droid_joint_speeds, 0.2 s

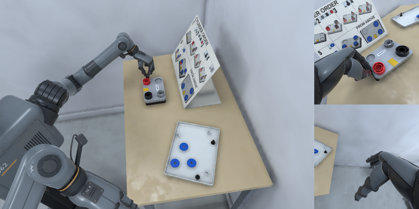R joints 82 44 -46 121 65 -111 82, 505 -3 309, 0 0 -100, 100 0 0, 96, tips 17 -13 122, 29 106 123, 6 107 125, -18 107 121. L joints -35 36 67 108 75 -86 -11, 203 675 64, 8 -19 -98, -91 -41 1, 0, tips 17 -38 124, 24 -53 125, 6 -54 125, -13 -41 59. Torso joints 609. Base. Camera 725 -72 915, -34 53 -78, 89 45 -9

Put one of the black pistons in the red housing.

[0.00, 0.00, 0.00, 0.00, 0.00, 0.00, 0.00, 0.00, 0.000, 0.000, 0.000, 0.000, 0.000, 0.000, 0.000, 0.000, 0.000, 0.000, 0.000, 0.000, -0.02, 0.13, 0.14, 0.05, 0.10, -0.14, 0.12, 1.00, 0.000, 0.000, 0.000, 0.000, 0.000, 0.000, 0.000, 0.000, 0.000, 0.000, 0.000, 0.000, 0.000, 0.000, 0.000, 0.00]
